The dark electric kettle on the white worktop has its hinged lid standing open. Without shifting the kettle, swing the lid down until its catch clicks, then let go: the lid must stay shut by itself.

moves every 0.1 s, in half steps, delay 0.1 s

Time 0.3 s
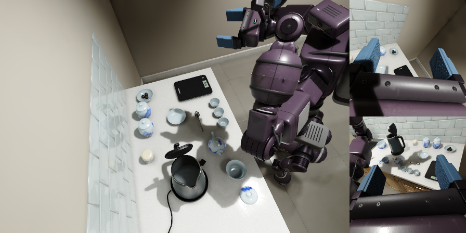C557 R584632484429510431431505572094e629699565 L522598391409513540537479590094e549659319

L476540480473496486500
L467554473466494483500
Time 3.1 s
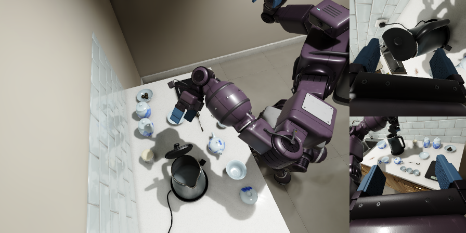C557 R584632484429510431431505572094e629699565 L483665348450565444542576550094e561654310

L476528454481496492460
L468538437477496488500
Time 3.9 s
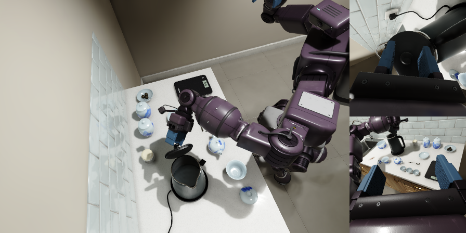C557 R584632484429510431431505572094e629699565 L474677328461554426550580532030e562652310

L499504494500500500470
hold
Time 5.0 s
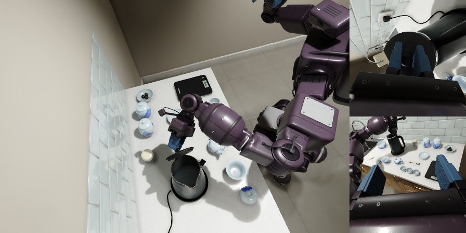C557 R584632484429510431431505572094e629699565 L476677324457565437544576548022e565665305

L508502475538502515500
L508502475538502517500
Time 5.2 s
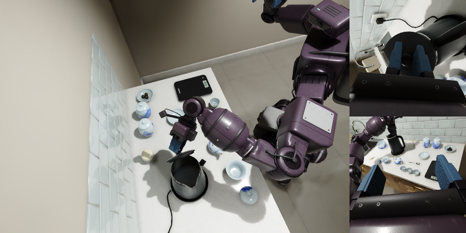C557 R584632484429510431431505572094e629699565 L477677321453570447540571558022e568673303

L508504475538500517500
L508506475538500517500
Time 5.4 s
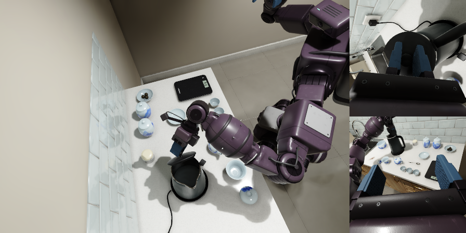C557 R584632484429510431431505572094e629699565 L478677319449574457536564567022e570680302

L508508475538500515500
L506510477538500515500
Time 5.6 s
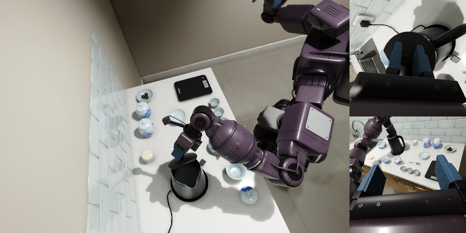C557 R584632484429510431431505572094e629699565 L479678317445577467533556576022e572686302

L506510477536500517500
L506512477536500517500
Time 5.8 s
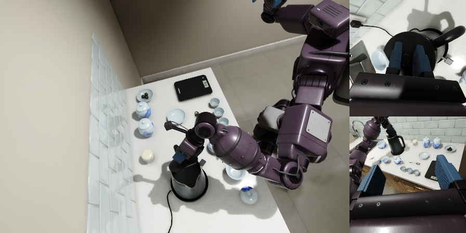C557 R584632484429510431431505572094e629699565 L479679314441578477531548583022e574692302

L506514479538500517500
L506516479538500517500
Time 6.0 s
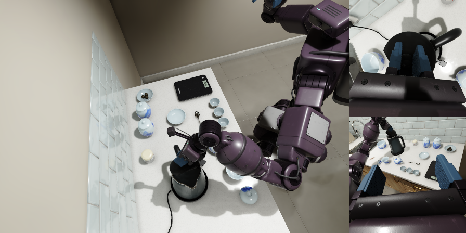C557 R584632484429510431431505572094e629699565 L480681312437577488528537588022e575698303

L506516481536500517500
L504518482536500517500
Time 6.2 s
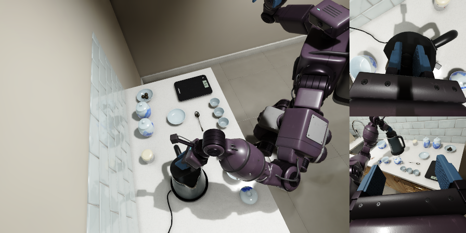C557 R584632484429510431431505572094e629699565 L481682311434575496527529592022e576701304

L505518484536500517500
L503520484538498517500
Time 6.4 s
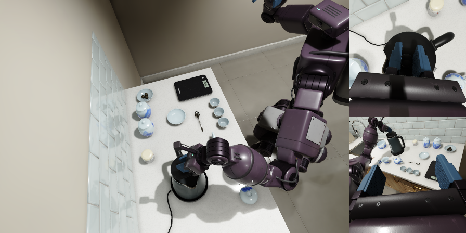C557 R584632485429510431431505572094e629699565 L482685309429570508526515595022e578710306

L503520486534498515500
L499518490523498510500
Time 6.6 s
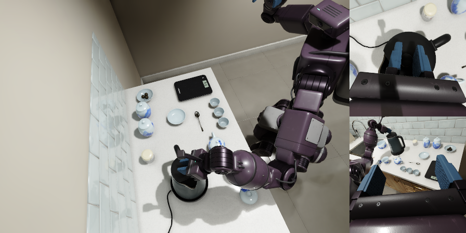C557 R584632484429510431431505572094e629699565 L482686308426566515525506597022e579713308

L497516494511498505500
L494512497
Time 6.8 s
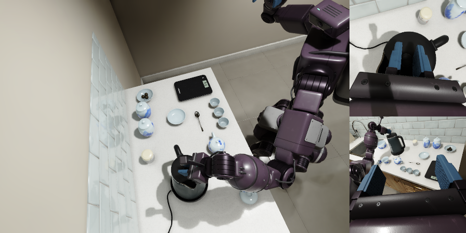C557 R584632485429510431431505572094e629699565 L482687308424562519525501597022e579717310

L494516499
L494516497502500500500
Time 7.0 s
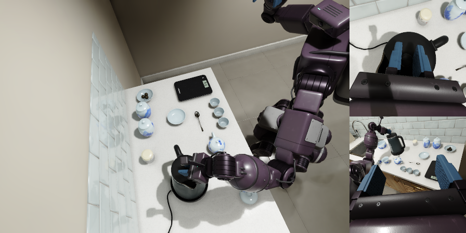C557 R584632485429510431431505572094e629699565 L482687308424562519525501597022e579717310

hold
hold
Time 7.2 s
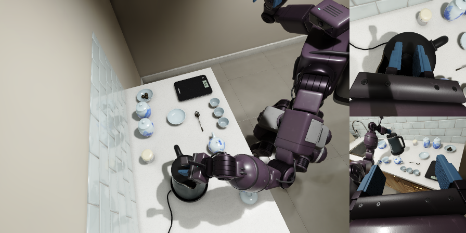C557 R584633485429510431431505572094e629699565 L482687308423561519525501597022e580718310

hold
L496508498502500498511
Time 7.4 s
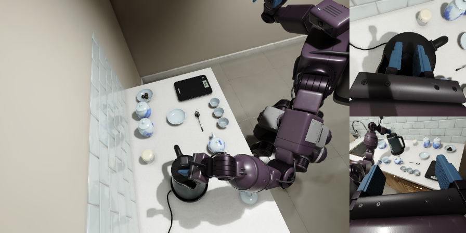C557 R584633485429510431431505572094e629699565 L482687308423561519525501597022e580718310

L500502498502500498517
hold
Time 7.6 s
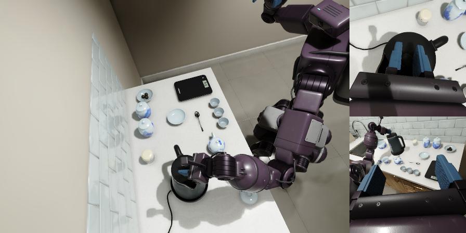C557 R584633485429510431431505572094e629699565 L482687308424561519525500597022e579718310

hold
hold
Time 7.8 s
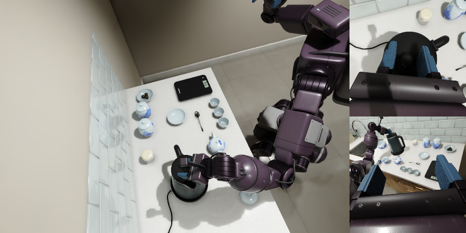C557 R584632484429510431431505572094e629699565 L482688307424562520525500597039e580718310

L502494502500500500540
L506474499500500500540
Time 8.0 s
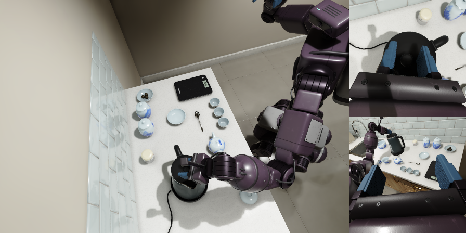C557 R584632484429510431431505572094e629699565 L482687308424562520525500597054e580717310

L512448497500500500540
L526420496
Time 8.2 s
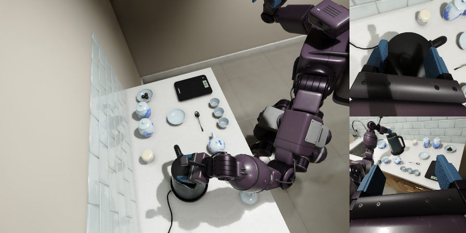C557 R584632484429510431431505572094e629699565 L483684307424562520525500597075e579717309

L537404493e486450481
L547396490e488448481
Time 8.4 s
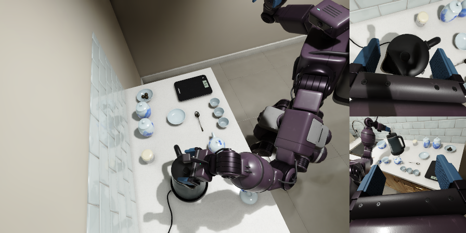C557 R584632484429510431431505572094e629699565 L487673307424562520525500597094e578709306

L553400487e494448480
L553416487e506450477
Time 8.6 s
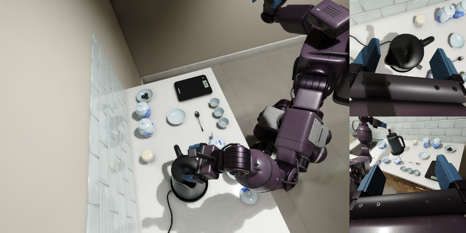C557 R584632484429510431431505572094e629699565 L491665306424561520525500597094e577707305

L545434490e522450472
L526464496e520468480
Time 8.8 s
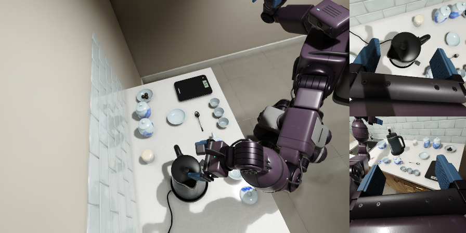C557 R584632484429510431431505572094e629699565 L496656304424561520525500597094e577701303

L508486499
hold
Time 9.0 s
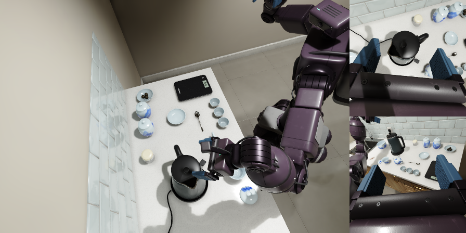C557 R584632484429510431431505572094e629699565 L499653304424562520525500597094e580697301

hold
hold
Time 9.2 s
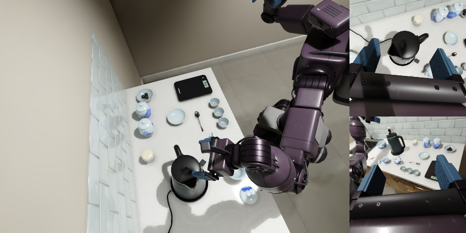C557 R584632484429510431431505572094e629699565 L498653304424562520525500597094e580697301

hold
hold
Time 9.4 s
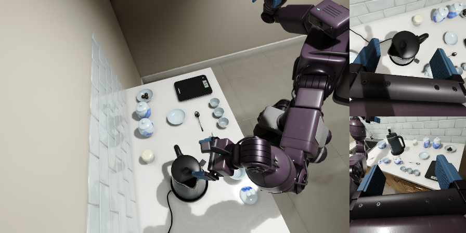C557 R584632484429510431431505572094e629699565 L498653304424562520525500597094e580697301

hold
hold
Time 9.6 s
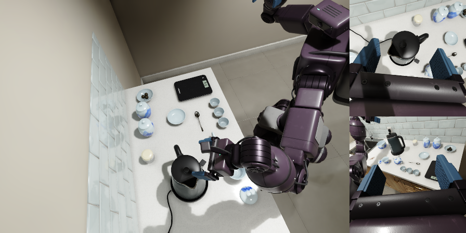C557 R584632484429510431431505572094e629699565 L498653304424562520524500597094e580697301

hold
hold
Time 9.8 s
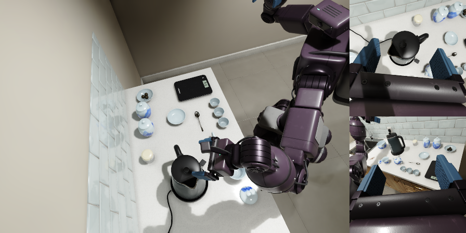C557 R584632484429510431431505572094e629699565 L498653304424562520524500597094e580697301

hold
hold
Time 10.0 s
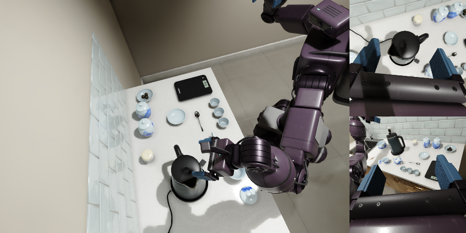C557 R584632484429510431431505572094e629699565 L498653304424562520524500597094e580697301

done
